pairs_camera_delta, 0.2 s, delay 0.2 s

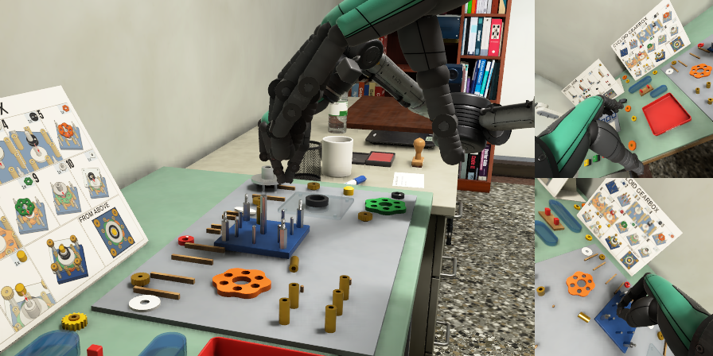R 26 -5 940, 0 96 28, -100 -1 4, 0, tips 14 41 124, 17 51 125, 6 43 71, -10 40 63, -21 39 57. L 74 -25 445, -1 96 28, 98 7 -21, 96, tips 15 12 123, 21 -106 124, 4 -106 125, -13 -107 122, -28 -104 102. Base. Camera 408, 1 -96 -28

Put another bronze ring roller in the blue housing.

R: position x=+5 y=+55 z=-66 rotation rx=+0.0 ry=+1.6 rz=+0.9 grip=+15 thumb thumb_x=+0 thumb_y=-15 thumb_z=+0 index index_x=-3 index_y=+17 index_z=+0 middle middle_x=+0 middle_y=+0 middle_z=+3 ring ring_x=+0 ring_y=+0 ring_z=+2 little little_x=+0 little_y=+0 little_z=+2 | L: position x=+0 y=+0 z=+0 | base forward=+0 left=+0 turn_left=+0.0
